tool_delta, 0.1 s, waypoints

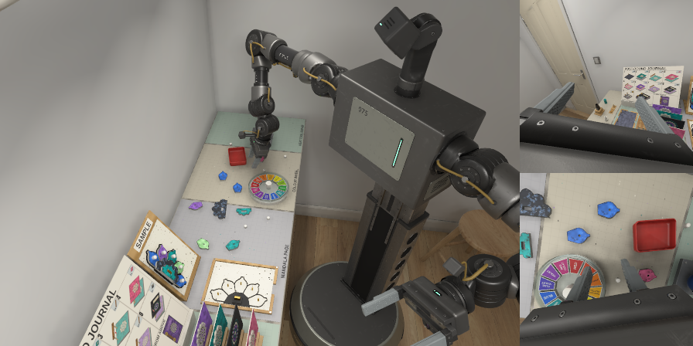R -30 1093 1234, -29 95 7, -26 -15 95, 52. L 221 650 293, -92 15 -37, -27 44 86, 110. Base. Camera 1199, 0 69 73, 100 0 0

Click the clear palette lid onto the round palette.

R547488500497499499500 L499500501 B500500499
